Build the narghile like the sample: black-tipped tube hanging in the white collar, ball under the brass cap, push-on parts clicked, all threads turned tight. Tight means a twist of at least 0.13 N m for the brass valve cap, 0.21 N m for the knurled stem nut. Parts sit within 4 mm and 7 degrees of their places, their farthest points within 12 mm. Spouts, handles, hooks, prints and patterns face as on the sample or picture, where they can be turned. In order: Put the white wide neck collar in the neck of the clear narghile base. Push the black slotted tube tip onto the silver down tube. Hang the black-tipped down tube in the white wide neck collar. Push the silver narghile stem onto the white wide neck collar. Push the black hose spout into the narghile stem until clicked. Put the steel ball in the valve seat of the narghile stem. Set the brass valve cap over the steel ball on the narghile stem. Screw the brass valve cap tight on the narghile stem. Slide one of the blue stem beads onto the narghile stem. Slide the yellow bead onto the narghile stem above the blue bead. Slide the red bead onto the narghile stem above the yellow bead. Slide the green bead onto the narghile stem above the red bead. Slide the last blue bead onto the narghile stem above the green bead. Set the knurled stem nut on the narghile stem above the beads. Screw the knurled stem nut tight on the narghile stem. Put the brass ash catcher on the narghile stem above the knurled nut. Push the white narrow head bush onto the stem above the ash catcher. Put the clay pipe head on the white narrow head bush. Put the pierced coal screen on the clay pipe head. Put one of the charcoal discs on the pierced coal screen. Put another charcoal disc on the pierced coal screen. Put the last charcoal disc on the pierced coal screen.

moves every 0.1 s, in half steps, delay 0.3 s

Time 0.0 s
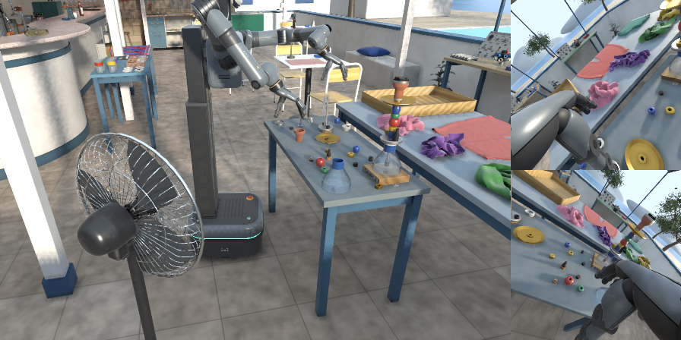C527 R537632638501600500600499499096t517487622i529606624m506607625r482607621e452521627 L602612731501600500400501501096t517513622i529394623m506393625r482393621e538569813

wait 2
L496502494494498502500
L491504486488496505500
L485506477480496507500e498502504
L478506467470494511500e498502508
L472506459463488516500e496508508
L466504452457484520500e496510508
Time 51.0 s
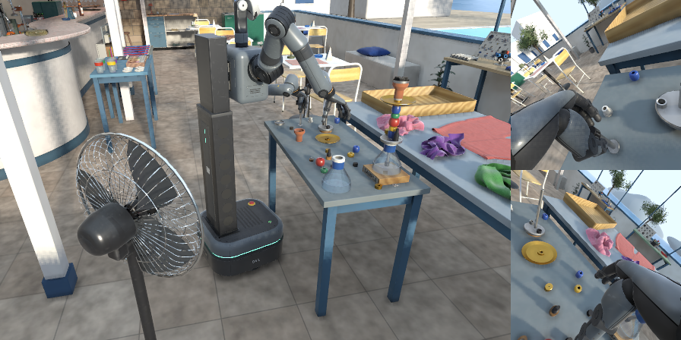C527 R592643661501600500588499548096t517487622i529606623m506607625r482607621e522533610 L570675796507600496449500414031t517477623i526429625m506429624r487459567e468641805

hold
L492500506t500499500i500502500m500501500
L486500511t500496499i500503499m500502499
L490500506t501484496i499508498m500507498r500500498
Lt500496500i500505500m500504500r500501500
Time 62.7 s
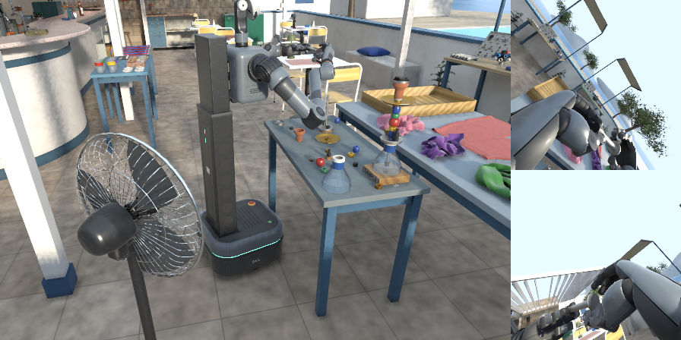C527 R585582769460504592564429531035t517523623i526574624m506574624r487540566e564636641 L572582792552490415415500448010t517467623i525440625m506442624r486457556e463649794

Rt500501500i500498500m500498500
Rt500506499i500497500m500497499r500500499
Rt500502500i500499500m500497500r500500499
Rt500504500i500496500m500495500r500500499
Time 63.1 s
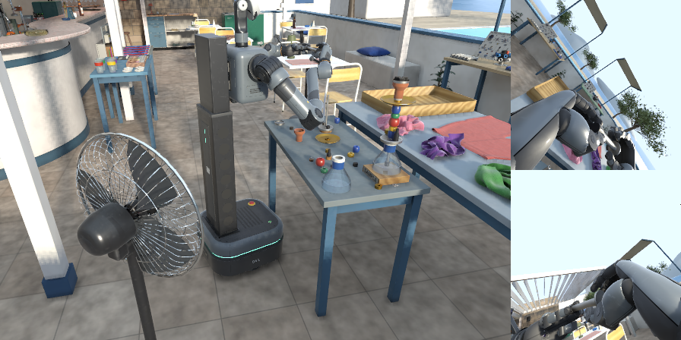C527 R583582773460504592564429531028t517525624i526570624m506570625r487540567e563640646 L572582792552490415415500448010t517467623i525440625m506442624r486457556e463649794

Rt500502500i500496500r500500501
Rt500503500i500496500m500495500r500500501
Rt500504500i500496500m500495500
Ri500496500m500495500
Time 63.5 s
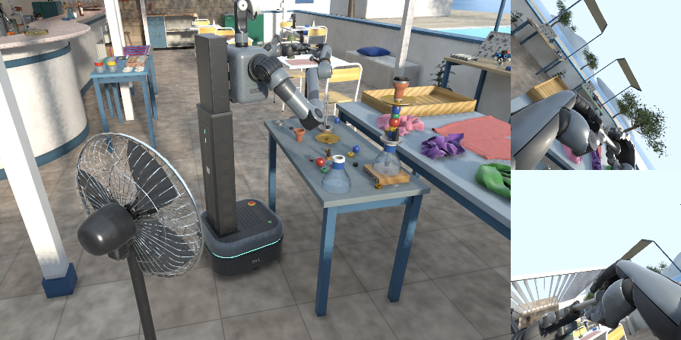C527 R583582773460504592564429531022t517528623i525567625m506566625r487540566e563640646 L572582792552490415415500448010t517467623i525440625m506442624r486457556e463649794

Rt499504500i500496500m500495500
Rt499504500i500495500m500495500
Rt500504500i500495500m500495500
Rt500499500i500495500m500495500
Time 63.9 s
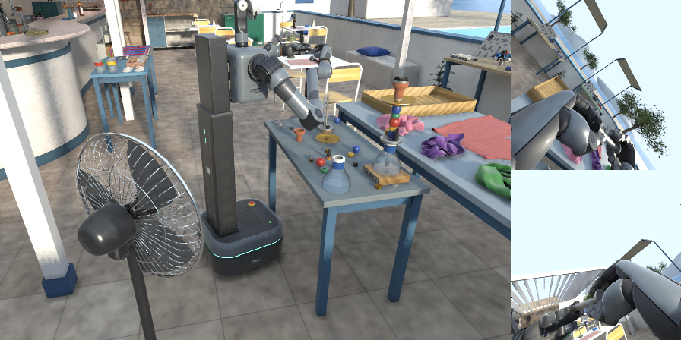C527 R583582773460504592564429531013t517532623i525562625m506560625r487540567e563640646 L572582792552490415415500448010t517467623i525440625m506442624r486457556e463649794

Rt500502499i500499499m500499499
R500500500t501511496i500496498m500496497r500500498 Lt505466484i498522490
Rt502521493i499493497m500493496r500500497
Rt503524491i499490496m500490495
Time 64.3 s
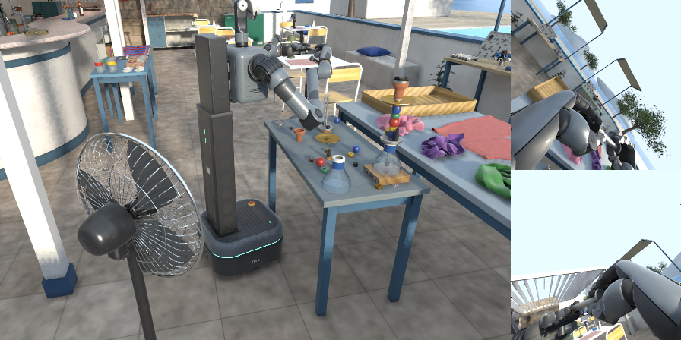C527 R583582773460504592564429530008t517532624i524558625m506556625r487540567e562640646 L572582792552490415415500448010t517467623i525440625m506442624r486457556e463649794

Rt502520492i499489496m500490495r500500497
Rt502519493i499488496r500500497
hold
Rr500500497
Ri499488495r500500497
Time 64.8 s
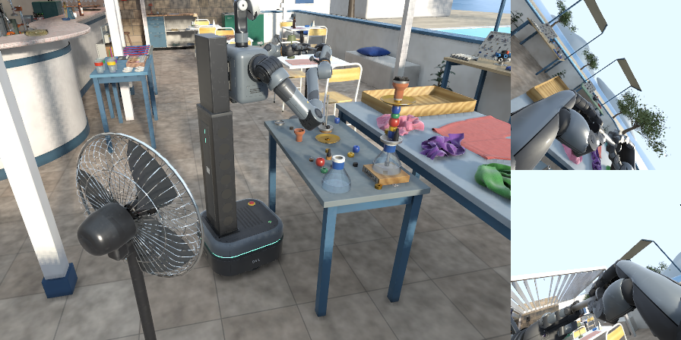C527 R583582773460504592564429530003t517538622i525559624m506555624r487540564e562640647 L572582792552490415415500448010t517467623i525440625m506442624r486457556e463649794

Lt504473489i499516493m500513494
Rr500501497 Lt501490497i500506498m500504498
Lt500501500i500499500m500499500
Lt500501500i500499500
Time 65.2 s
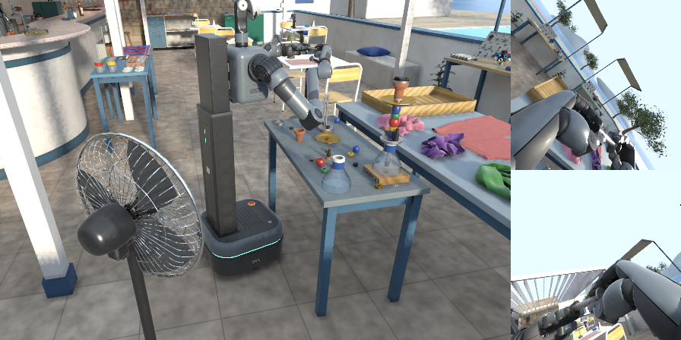C527 R583582773461504592564429530003t517538622i525559624m506555624r487540560e562640647 L572582792552490415415500448010t517467623i525440625m506442624r486457556e463649794

Lt500501500i500498500m500498500
Rr500501499 L500500500500498500500t500501500i500498500m500498500
Lt501504500i501494500m500494500r500501502
Lt501510500i501490500m500488500r500501505
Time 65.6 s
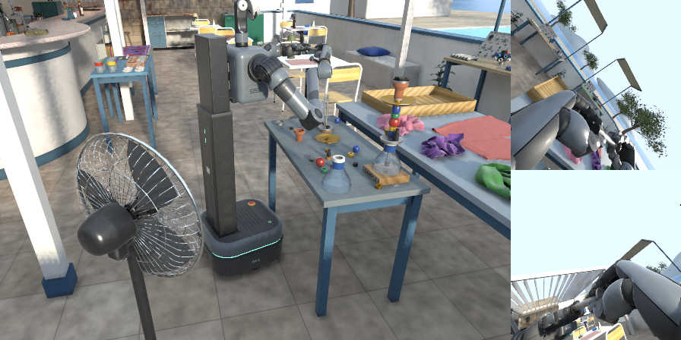C527 R583582773461504592564429530003t517538622i525558624m506555624r487541557e562640646 L572582792552490415415500448015t516470624i525439625m506440624r486457556e463649794

Lt501510499i501491500r500501505
Lt500506500r500501505
Lt500501500r500501505
R500500498 L498498502i500499500r500501504
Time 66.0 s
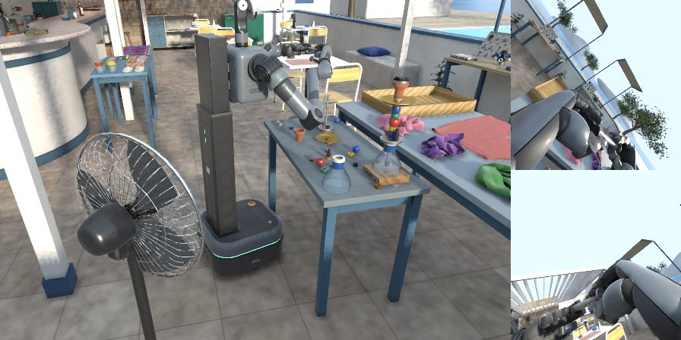C527 R583582773460504592564429530003t517538622i525558624m506555624r486542557e562640646 L572582792553490416415500447024t517475624i525433625m506434624r487458558e463649793

R506500490 L491498514r500501503
R511500479 L479498533
R517500471500502500500 L464500556502496502500
R523498467496506500500 L449502574506492506500r500500501
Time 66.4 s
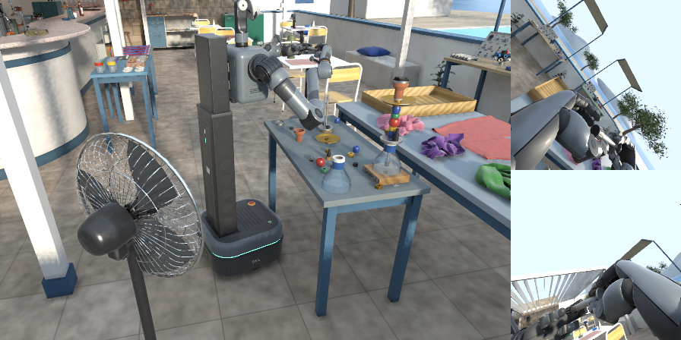C527 R583582773460504592564429531003t517538622i525558624m506555624r486542556e563639646 L572582792553490415415500447036t517480624i526427625m506427624r487459565e463649793

R536488456490512500500 L436514579508486508500
R549474444484518501500 L427526575510480510500
R555466429480524501500 L425534569513478511500
R554462419478526503500 L425536567513478511500
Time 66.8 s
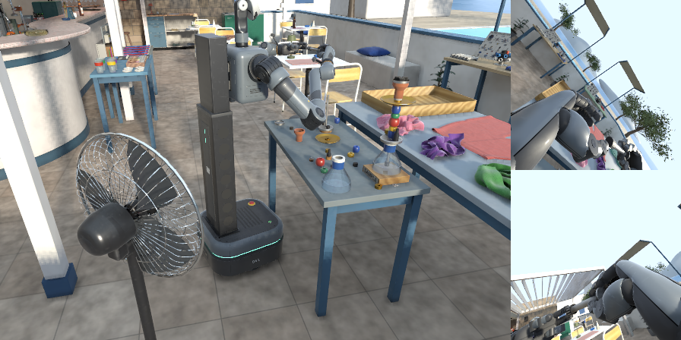C527 R587582767462505593565430530003t517538622i525558624m506555624r486542556e563637640 L565582804555493417417499445036t517480624i526427625m506427624r487460566e459648796

R550464412476526503500 L425538567513478511500
R542468408476524503500 L427538565512480509500
R534472404476524503500 L435536557510482510500
R527476399478522505500 L444530549508484508500
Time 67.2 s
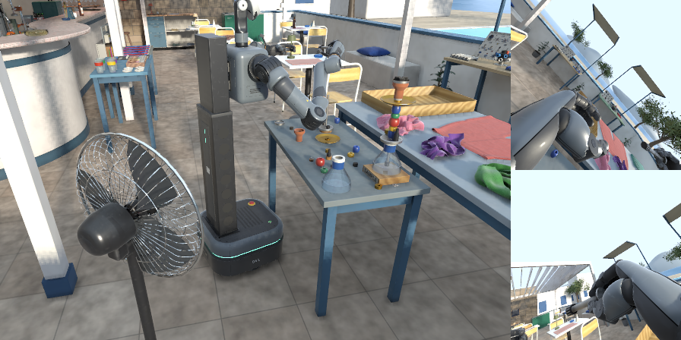C527 R599576752478518596570435529003t517538622i525558624m506555624r486542556e563633630 L549589821568504427427498432036t517480624i526427625m506427624r487460567e445647794

R519482397478520505500 L460522536506488506500
R515488397476520505500 L475514523504492504500
R511494397476520505500
R507500398476518505500 L498502502
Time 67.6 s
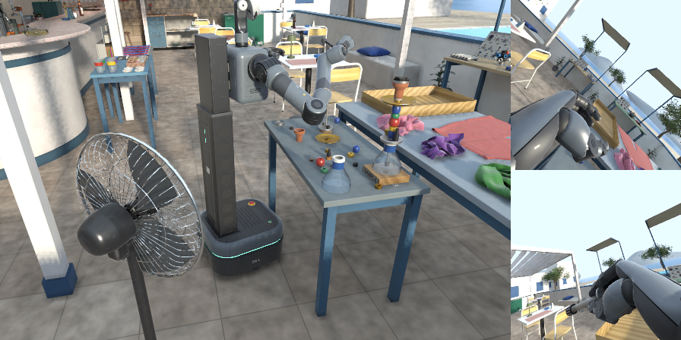C527 R607570731494535594577442526003t517538622i525558624m506555624r486542556e559619611 L535597834577515438438500422036t517480624i526427625m506427624r487460567e436647789

R503506396476516505500 L500500500
R501510394476516507500
R497516394476516507500
R495520396476514507500
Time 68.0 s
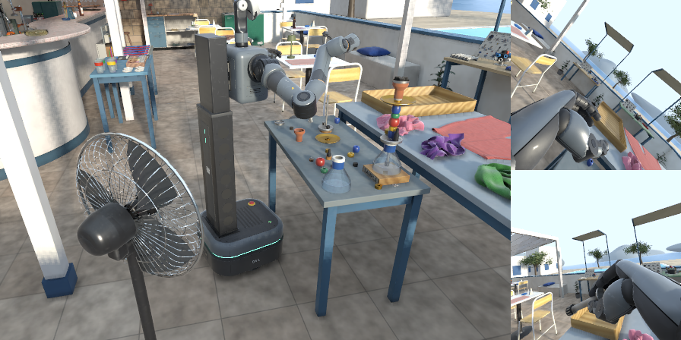C527 R610569708506550586583450524003t517538622i525558624m506555624r486542556e546609597 L532600837579517441440500420036t517480624i526427625m506427624r487460567e434647788

R493524396476512507500
R493528396474512507500
R491532398474512507500
R489536400476510509500
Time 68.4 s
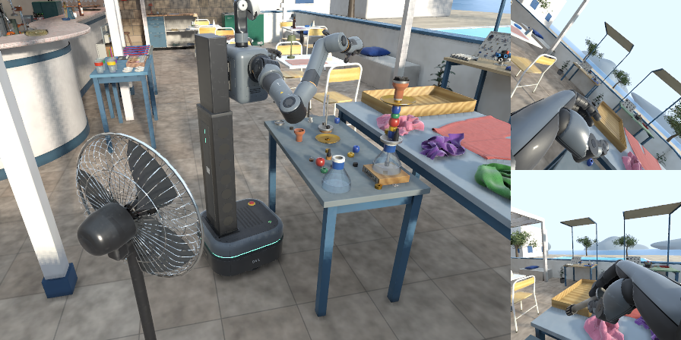C527 R609573685513565575588458521003t517538622i525558624m506555624r486542556e535613593 L532599837579517441440500420036t517480624i526427625m506427624r487460567e434647788

R488538402476510509500
R486542403476508507500
R486546405474506507500
R484548407474506509500e454504496
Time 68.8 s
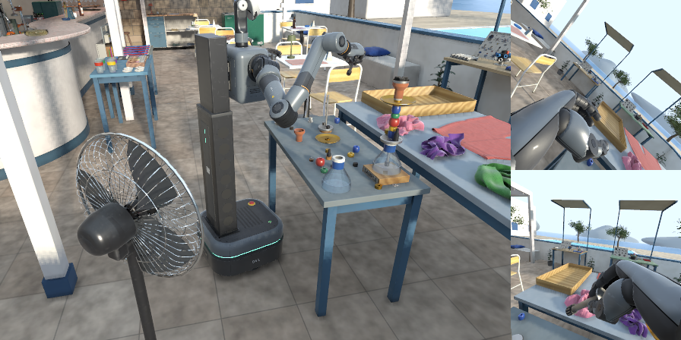C527 R607580663515578560592467520003t517538622i525558624m506555624r486542556e525617592 L532599837579517441440500420036t517480624i526427625m506427624r487460567e434647788

R484550409476506509500e454504498
R482552413476506507500e452506500
R480554415474504507500
R480556417474502507500
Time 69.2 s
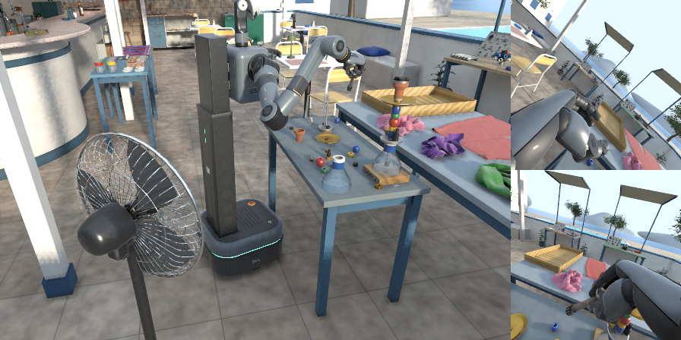C527 R604590641513589544595476520003t517538622i525558624m506555624r486542556e516619592 L532599837579517441440500420036t517480624i526427625m506427624r487460567e434647788

R480558417474502505500
R478562419474502505500
R476564423474500507500
R477566425474500505500
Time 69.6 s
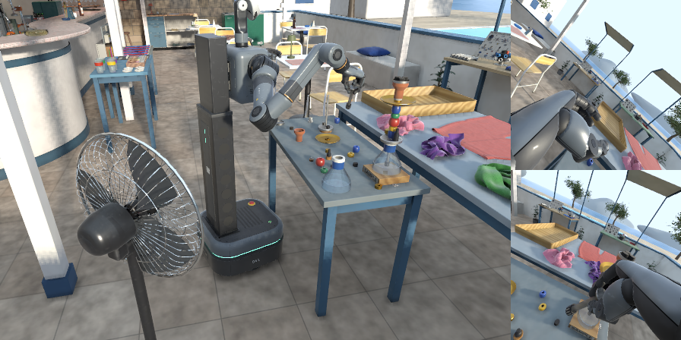C527 R600602622510596527597484521003t517538622i525558624m506555624r486542556e505620592 L532599837579517441440500420036t517480624i526427625m506427624r487460567e434647788

R477568427474500503500t502518493i499487495r500501500
R475570433474498503500
R477564443476498503500
R480556455480498503500
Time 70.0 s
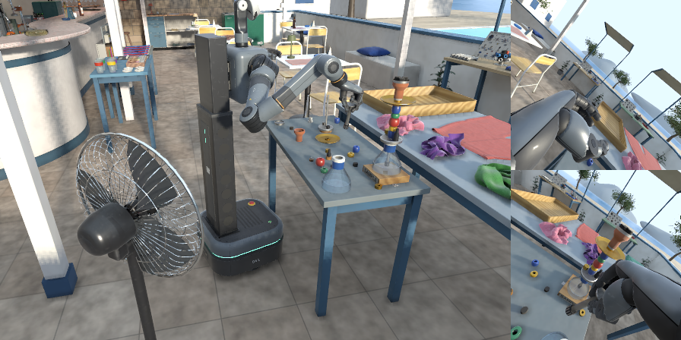C527 R595617604506600508597492522003t517538622i525558624m506555624r486542556e495622595 L532599837579517441440500420036t517480624i526427625m506427624r487460567e434647788

R485542475486498503500
R489528488492498500500
R496514496
hold
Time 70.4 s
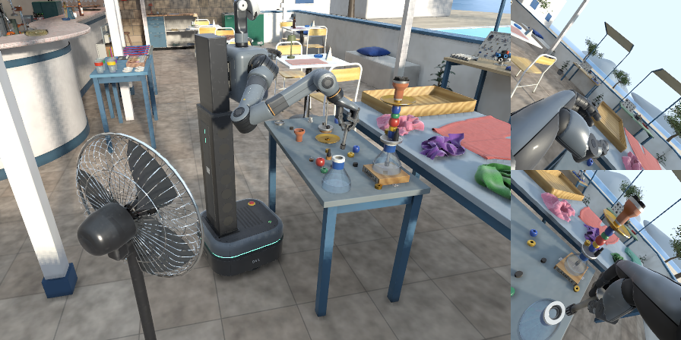C527 R590630591504600492597498524003t517538622i525558624m506555624r486543556e486624599 L532599837579517441440500420036t517480624i526427625m506427624r487460567e434647788

hold
R500498502
hold
hold
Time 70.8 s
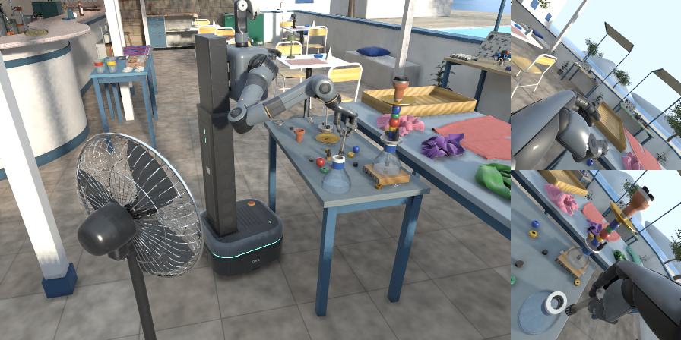C527 R588635588504599487597500525003t517538622i525558624m506555624r486543556e484625600 L532599837579517441440500420036t517480624i526427625m506427624r487460567e434647788

hold
R495502512500500496500
R491506526500500490500
R488512535499500488500
R486516537499500488500
R491520526
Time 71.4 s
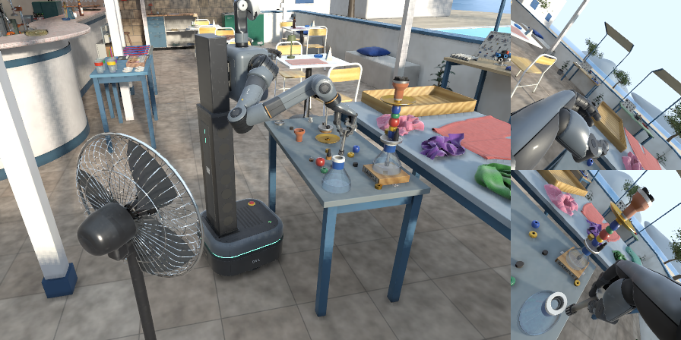C527 R588635590505599487597499525003t517538622i525558624m506555624r486543556e483625601 L532599837579517441440500420036t517480624i526427625m506427624r487460567e434647788

R496522510
R500526502
R500528500
R500528500
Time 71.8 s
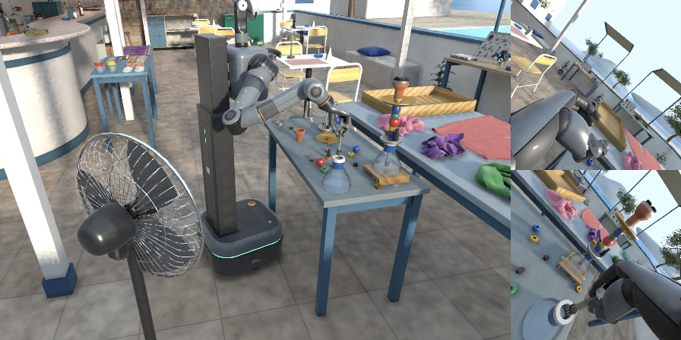C527 R586639597513598486596491525003t517538622i525558624m506555624r486543556e477630608 L532599837579517441440500420036t517480624i526427625m506427624r487460567e434647788

R498530500
R498544500
R500558500
R500558500
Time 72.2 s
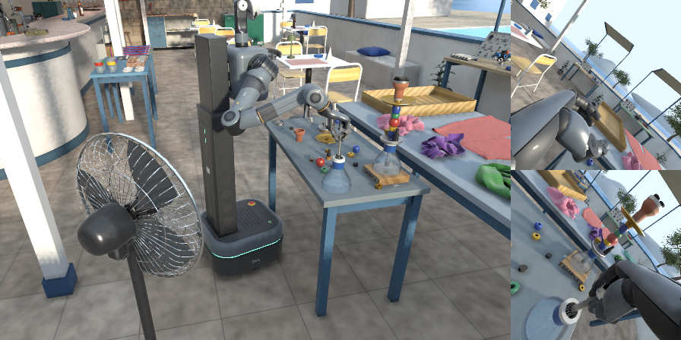C527 R586645597512598487596491525003t517538622i525558624m506555624r486543556e475631611 L532599837579517441440500420036t517480624i526427625m506427624r487460567e434647788

R500548500
R500534500
R500522500
hold
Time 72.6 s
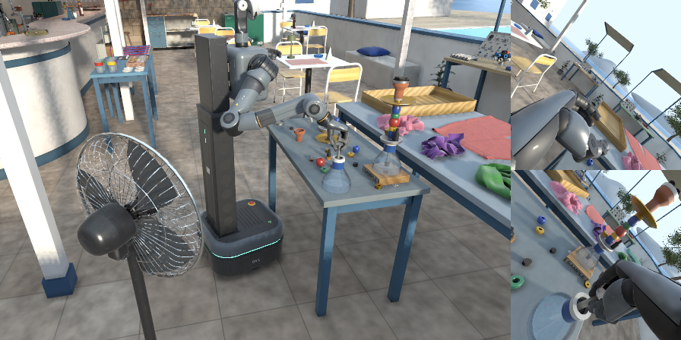C527 R586656597512598487596491525003t517538622i525558624m506555624r486543556e473634615 L532599837579517441440500420036t517480624i526427625m506427624r487460567e434647788

R500502500
hold
hold
Rt501509497i499493498m500495498
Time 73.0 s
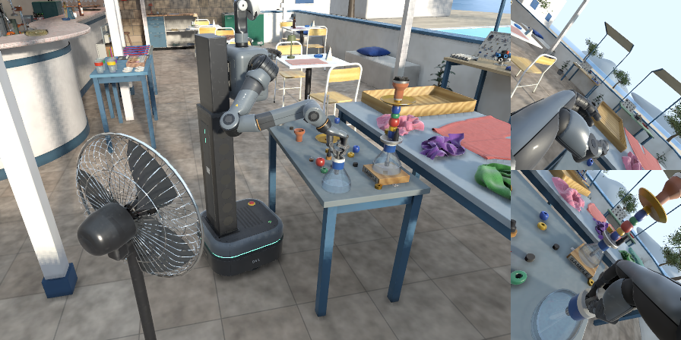C527 R586662597512598486596492525003t517538622i525558624m506555624r486543556e473635617 L532599837579517441440500420036t517480624i526427625m506427624r487460567e434647788

Rt500501500i500499500m500499500
Rt500499500i500501500m500501500
Rt500499500i500501500m500502500
Rt500498499i500502499m500502499
Rt500498500i500502500m500503500
Rt500490500i501509500m500512500r500498504
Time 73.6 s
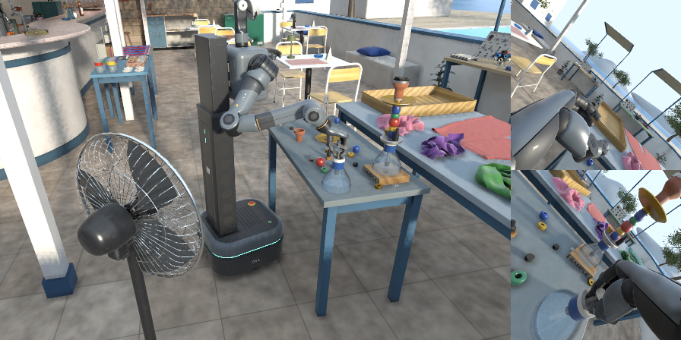C527 R586661597512598487596491525005t516536623i525560625m506556625r486543556e473635617 L532599837579517441440500420036t517480624i526427625m506427624r487460567e434647788

Rt501482500i501515500m500517500r500497506
Rt501480500i501513500m500515500r500497507
Rt501483500m500508500r500499506
Rt500497500i500501500m500502500r500500504
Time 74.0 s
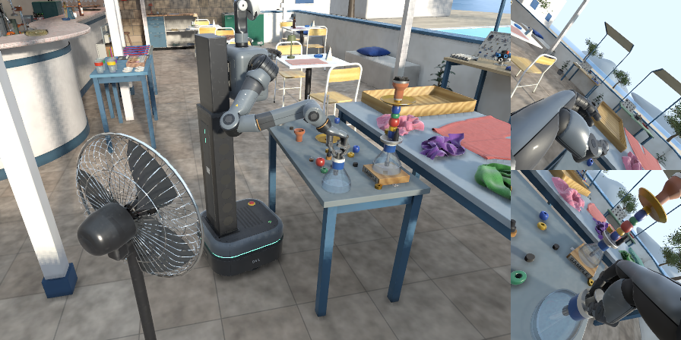C527 R586661597512598487596491525012t516533623i525563624m506561624r486543557e473635617 L532599837579517441440500420036t517480624i526427625m506427624r487460567e434647788

Rt500503501r500500503
hold
Rr500500501
hold
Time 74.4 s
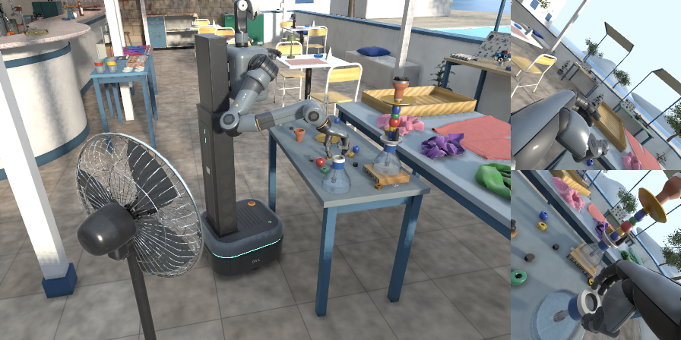C527 R586661597512598487596491525046t517513623i526576624m506575624r487540565e473635617 L532599837579517441440500420036t517480624i526427625m506427624r487460567e434647788

hold
Rt499501500
hold
hold
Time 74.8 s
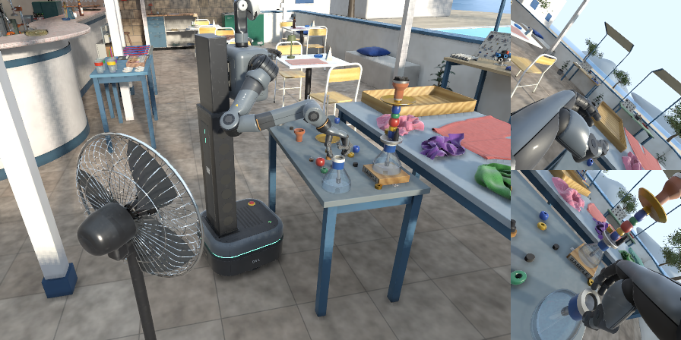C527 R586661597512598487596491525040t517518624i526575624m506575624r487540567e473635617 L532599837579517441440500420036t517480624i526427625m506427624r487460567e434647788

hold
hold
hold
hold
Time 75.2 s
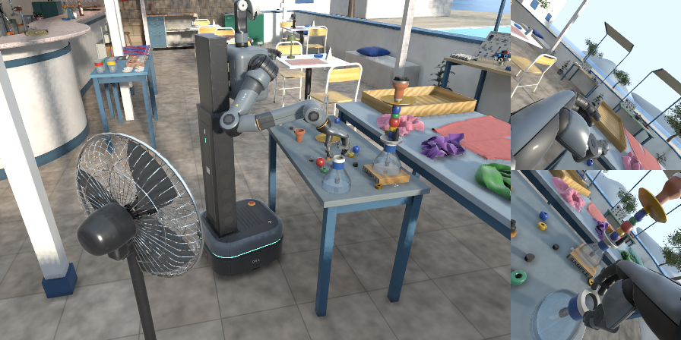C527 R586661597512598487596491525040t517519624i526575624m506575624r487540567e473635617 L532599837579517441440500420036t517480624i526427625m506427624r487460567e434647788

hold
hold
R500486500
R500472500
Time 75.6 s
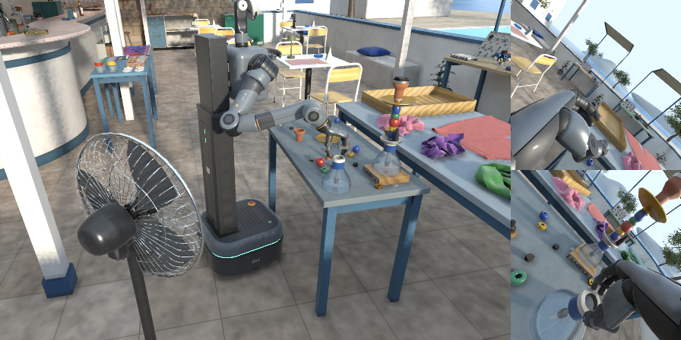C527 R586661597512598487596491525039t516519624i526575624m506575624r487540567e473635617 L532599837579517441440500420036t517480624i526427625m506427624r487460567e434647788

R500470500
R500474500
R500484500
hold
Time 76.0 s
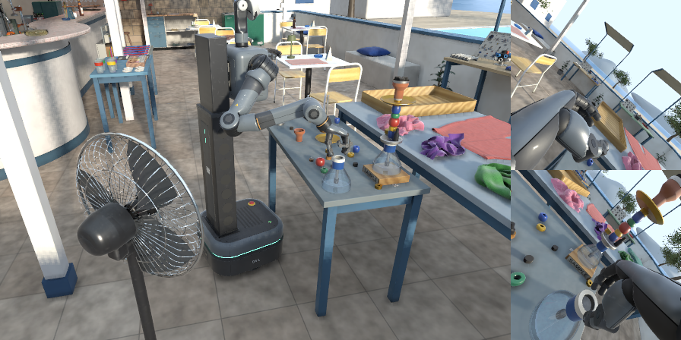C527 R586659597512598487596491525039t516519624i526575624m506575624r487540567e473634616 L532599837579517441440500420036t517480624i526427625m506427624r487460567e434647788

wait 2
Rt500493501i501509500m500503500r500500501
Rt500475500i503527497m500518500r500502515
Rt500456492i504543490m500536495r499526541
Rt501454485i504541486m500544488r495562546
